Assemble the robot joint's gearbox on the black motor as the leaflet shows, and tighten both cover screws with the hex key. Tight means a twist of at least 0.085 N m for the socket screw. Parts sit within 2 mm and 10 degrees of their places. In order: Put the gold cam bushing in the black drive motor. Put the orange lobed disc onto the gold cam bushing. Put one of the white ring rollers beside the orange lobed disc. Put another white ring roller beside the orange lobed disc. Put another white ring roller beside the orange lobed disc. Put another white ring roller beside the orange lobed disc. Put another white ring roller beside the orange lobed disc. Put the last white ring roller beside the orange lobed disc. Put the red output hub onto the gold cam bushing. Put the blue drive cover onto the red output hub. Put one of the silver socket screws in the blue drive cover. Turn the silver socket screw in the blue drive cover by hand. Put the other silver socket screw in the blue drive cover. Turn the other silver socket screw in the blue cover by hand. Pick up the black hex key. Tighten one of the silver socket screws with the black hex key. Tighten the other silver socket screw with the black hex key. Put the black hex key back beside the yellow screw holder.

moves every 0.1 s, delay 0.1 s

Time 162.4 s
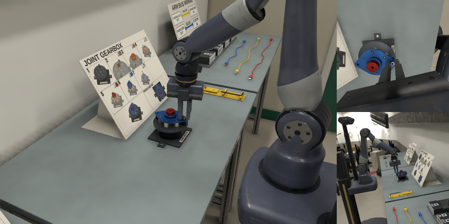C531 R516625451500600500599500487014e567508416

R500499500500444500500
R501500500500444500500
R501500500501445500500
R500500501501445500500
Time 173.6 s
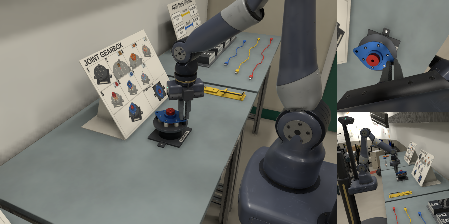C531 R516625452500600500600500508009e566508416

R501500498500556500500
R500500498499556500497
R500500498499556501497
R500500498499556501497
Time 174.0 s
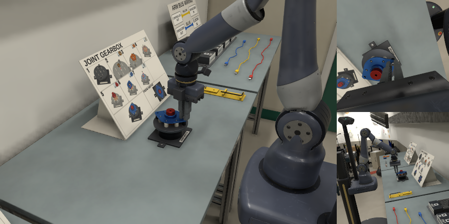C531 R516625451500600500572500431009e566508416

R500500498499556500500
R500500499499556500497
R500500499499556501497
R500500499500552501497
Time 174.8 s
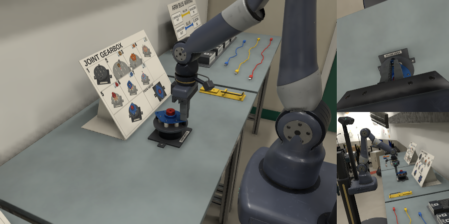C531 R516625451500600500458500409009e566508416

R500500499499499500497
hold
R500500499500499500505
R500500499500498500500
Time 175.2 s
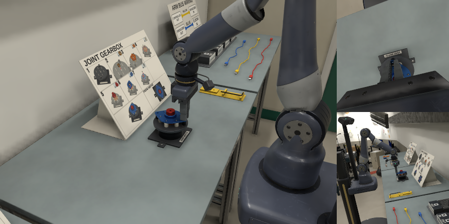C531 R516625451500600500458500409009e566508416

R500500499500492500500
R500500500500474500500
R500500501500455500500
R500499501500446500500
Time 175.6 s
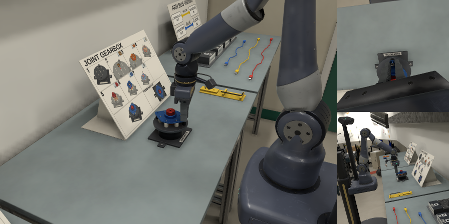C531 R516625451500600500484500401014e566508416

R501499500500444500500
R501500500500445500500
R500500500500445500500
R500500500500444500500
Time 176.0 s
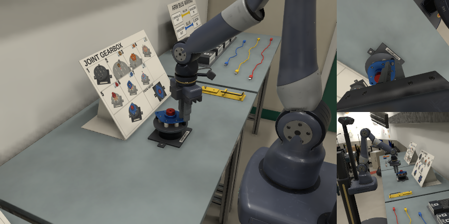C531 R516625451500600500571500429014e566508416

R501499500500444500500
R501499500500445500500
R500500500500446500500
R500500500500445500500
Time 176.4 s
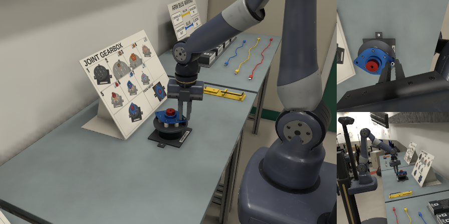C531 R516625451500600500600500505014e566508416

R501500500500444500500
R501500500500444500500
R500500500500444499500
R500499500501445499500
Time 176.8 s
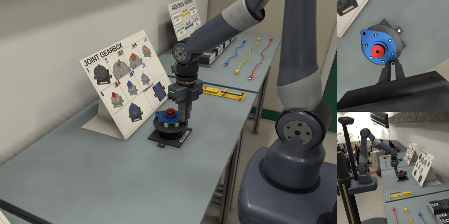C531 R516625451500600500562500578014e566508416

R501499500500445500500
R501500500500445500500
R500500501500445500500
R500500500500444500500
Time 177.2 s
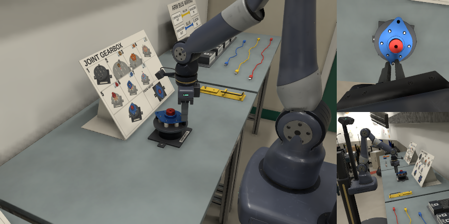C531 R516625451500600500494500600014e566508416

R501500500500444500500
R501500500500445500500
R501499500500445500500
R500499500501445500500
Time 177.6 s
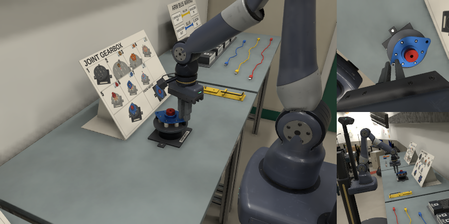C531 R516625451500600499415501553014e566508416

R500500500501445500500
R501500500500444500500
R501500500500445500500
R500499500500445500500
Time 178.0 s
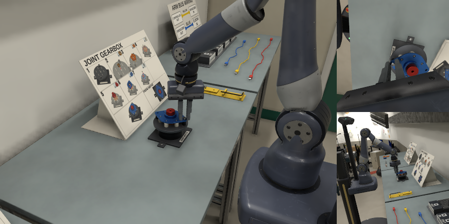C531 R516625451500600500401500484014e566508416

R500499500500448500500
R501500500500467500500
R501500500
hold
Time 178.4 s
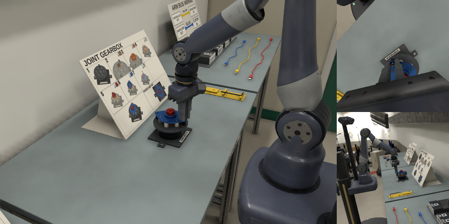C531 R516625451500600500428500430014e566508416

hold
R500500501500502500493
R500500501500507500500
R501500500500525500500
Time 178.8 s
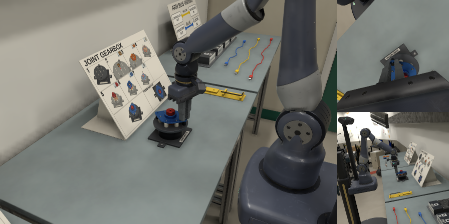C531 R516625451500600500427500432009e566508416

R500500499500545500500
R500500499500554500500
R500500499500555501497
R500500499500556501497
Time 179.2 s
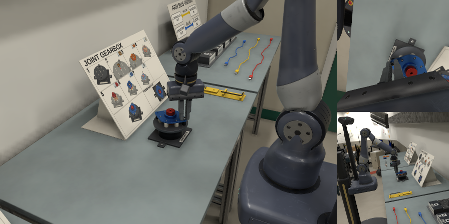C531 R516625451500600500400500491009e566508416

R501500500499555500497
R501500500499555500497
R501500499500555500500
R501500499500556500497
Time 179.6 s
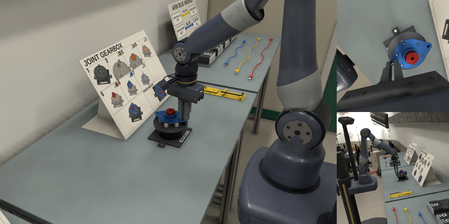C531 R516625451500600500435500576009e566508416

R501500499499556500500
R501500499499556500497
R501500499500555500497
R501500499500555500497
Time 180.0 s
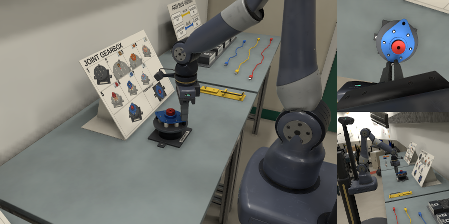C531 R516625451500600500502500600009e566508416

R501500499499556501500
R501500499499556501497
R501500499499556500500
R501500499499555500497
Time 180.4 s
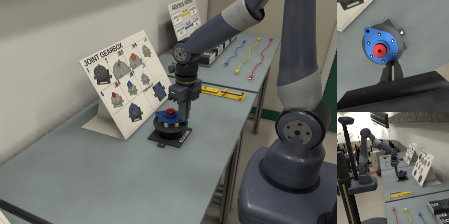C531 R516625451500600500576500565009e566508416

R501500498499556500497
R501500498500556500497
R501500498500555500500
R501500498499554501497
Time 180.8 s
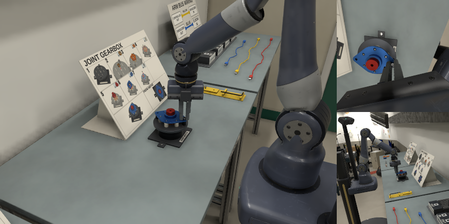C531 R516625451500600501599500487009e566508416

R500500499499556501497
R500500499499556500497
R500500499499555500497
R500500499500555500497
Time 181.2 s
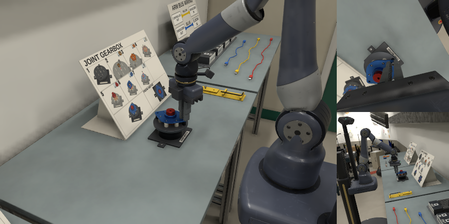C531 R516625451500600500556500417009e566508416

R500500499500555501497
R500500499500556501500
R500500499499552501500
R500500499499533500500
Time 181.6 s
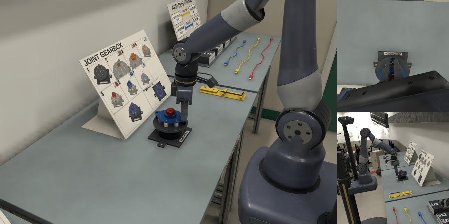C531 R516625451500600500477500403009e566508416

R500500499500512500500
hold
hold
R500500499499498500505
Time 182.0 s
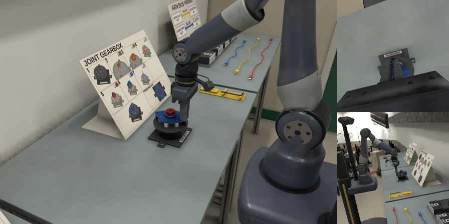C531 R516625451500600500458500409009e566508416

R500500499499493500500
R500500499500476500500
R501500500500460500500
R501499500500452500500
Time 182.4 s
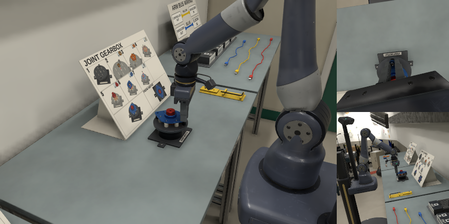C531 R516626451500600500482500402014e566508416

R500499500500452500500
R500499500500452500500
R501500500500451500500
R501500500500451500500
